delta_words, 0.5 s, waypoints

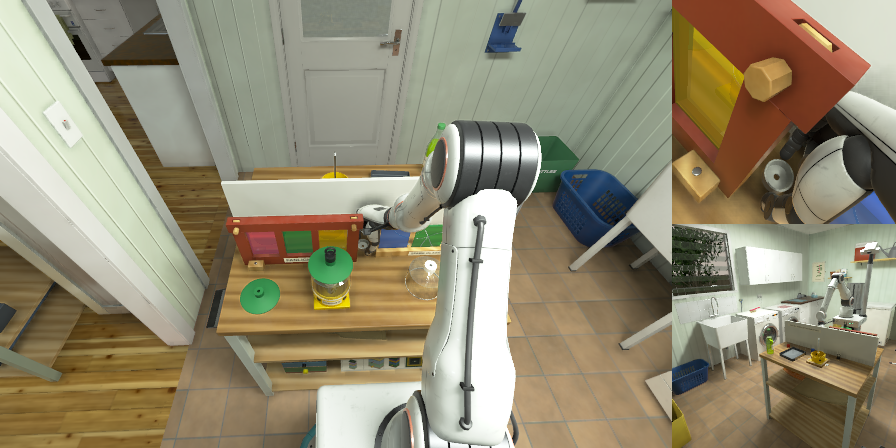R 93 806 637, -12 99 -5, -37 0 93, 31, tips 21 30 176, 21 103 178, 9 62 106, -14 57 94, -30 55 85. Base. Camera 827, 0 74 67, 100 0 0

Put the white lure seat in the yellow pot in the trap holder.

R up 1 tipaway 0 close 8t500506500i500495500m500500500r500500500l500500500
